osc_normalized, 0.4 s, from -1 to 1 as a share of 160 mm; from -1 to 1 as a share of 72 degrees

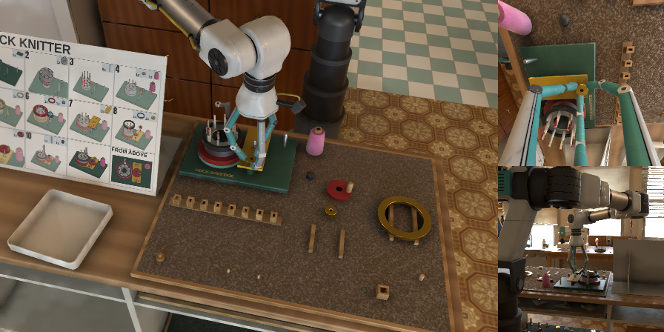R 524 -125 871, -1 -3 -100, 86 -52 1, 19, tips 0 -14 199, 14 9 199, -15 6 199. Base. Camera 1214 7 1583, -68 -13 -72, -23 97 4

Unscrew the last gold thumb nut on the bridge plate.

[-0.002, -0.003, 0.000, 0.012, 0.018, 0.681, 0.96, 0.000, 0.000, 0.000, 0.000, 0.000, 0.000, 0.000, 0.000, 0.000, 0.000, 0.000, 0.000]
